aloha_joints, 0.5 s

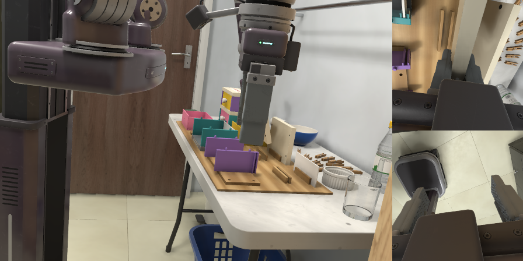R joints 38 16 22 105 0 36 -38, 343 -407 1021, 0 0 -100, 0 -100 0, 94. L joints 29 34 27 101 2 -2 75, 442 397 907, 29 16 -94, 91 24 32, 20. Torso joints 765. Base. Camera 299 -908 1124, -5 97 -23, 99 8 11
[0.499, 0.594, 0.474, 1.767, 0.031, -0.034, 1.316, 0.21, 0.659, 0.280, 0.392, 1.841, -0.001, 0.630, -0.659, 1.00, 0.765, 0.000, 0.000, 0.000]

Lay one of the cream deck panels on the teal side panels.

[0.600, 0.426, 0.673, 1.979, -0.011, -0.655, 1.327, 0.00, 0.659, 0.281, 0.392, 1.840, 0.000, 0.630, -0.659, 1.00, 0.765, 0.000, 0.000, 0.000]
